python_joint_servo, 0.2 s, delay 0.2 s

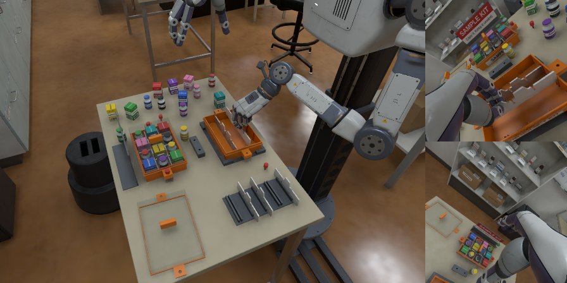R joints 99 19 -77 106 -115 100 -98, 520 11 461, 0 0 -100, 100 0 0, 96, tips 15 -12 123, 21 106 124, 4 106 125, -13 107 122, -28 104 102. L joints 8 12 -64 115 -22 -85 59, 361 -36 84, 6 -2 -100, -99 9 -6, 0, tips 15 -40 123, 23 -54 125, 6 -53 125, -10 -42 56, -22 -41 51. Torso joints 880. Base. Camera 769 579 761, -30 -62 -72, -90 43 0
right.servo_j([1.720, 0.326, -1.350, 1.850, -2.013, 1.738, -1.708])
right.gripper.move(0.096)
right.move_thumb(0.015, -0.012, 0.123)
right.move_index(0.021, 0.106, 0.124)
right.move_middle(0.004, 0.106, 0.125)
right.move_ring(-0.013, 0.107, 0.122)
right.move_little(-0.028, 0.104, 0.102)
left.servo_j([0.132, 0.210, -1.113, 2.001, -0.391, -1.491, 1.021])
left.gripper.move(0.000)
left.move_thumb(0.015, -0.040, 0.123)
left.move_index(0.023, -0.054, 0.125)
left.move_middle(0.006, -0.053, 0.125)
left.move_ring(-0.010, -0.042, 0.056)
left.move_little(-0.022, -0.041, 0.051)
torso.move(0.880)
base.move(0.000, 0.000, 0.000)

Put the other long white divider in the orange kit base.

left.servo_j([0.123, 0.218, -1.113, 1.974, -0.398, -1.456, 1.036])
left.move_thumb(0.016, -0.054, 0.118)
left.move_index(0.022, -0.047, 0.122)
left.move_middle(0.005, -0.045, 0.121)
left.move_ring(-0.011, -0.042, 0.056)
